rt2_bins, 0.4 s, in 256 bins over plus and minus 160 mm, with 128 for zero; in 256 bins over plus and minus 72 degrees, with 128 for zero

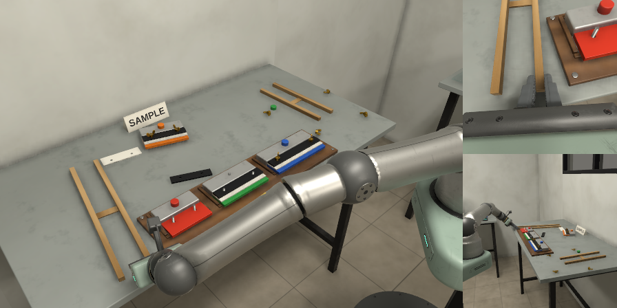R 760 268 18, 49 -57 -66, -76 -65 0, 13. Camera 481 813 768, 13 -78 -61, -99 -17 0

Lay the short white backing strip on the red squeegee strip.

0 139 137 128 128 128 142 254
